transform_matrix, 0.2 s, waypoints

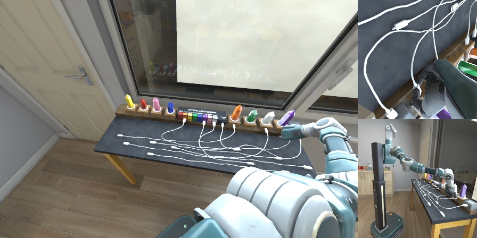R 106 -815 70, 16 -70 -69, 58 64 -51, 1, tips 19 35 106, 19 58 108, 7 45 63, -10 42 56, -22 42 51. Base. Head -35 48. Camera 114 -52 694, 55 -38 -75, -57 -82 0
matrix: -0.800 0.578 0.161 0.106 0.319 0.637 -0.702 -0.815 -0.508 -0.511 -0.694 0.070; gripper: 0.001; thumb: 0.019 0.035 0.106; index: 0.019 0.058 0.108; middle: 0.007 0.045 0.063; ring: -0.010 0.042 0.056; little: -0.022 0.042 0.051
base: 0.000 0.000 0.000
head: -0.608 0.839

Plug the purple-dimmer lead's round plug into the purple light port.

matrix: -0.816 0.556 0.158 0.110 0.312 0.655 -0.688 -0.818 -0.486 -0.512 -0.708 0.056; gripper: 0.000; thumb: 0.021 0.058 0.091; index: 0.023 0.037 0.092; middle: 0.007 0.044 0.063
